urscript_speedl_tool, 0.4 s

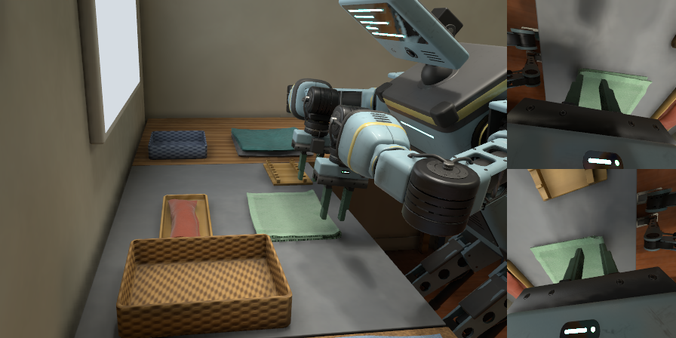R 158 409 1204, -12 99 -2, 99 12 11, 30. L 186 411 952, -12 99 -2, -99 -12 -11, 31. Base. Camera 472, 1 31 95, 100 -2 0

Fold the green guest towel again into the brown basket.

speedl(in_tool([0.051, -0.076, -0.058, -0.22, 0.01, 0.27]), a=5) # right
rq_move(186) # right
speedl(in_tool([0.059, 0.159, -0.051, 0.25, -0.02, 0.27]), a=5) # left
rq_move(184) # left
set_base([0.000, 0.000, 0.000])
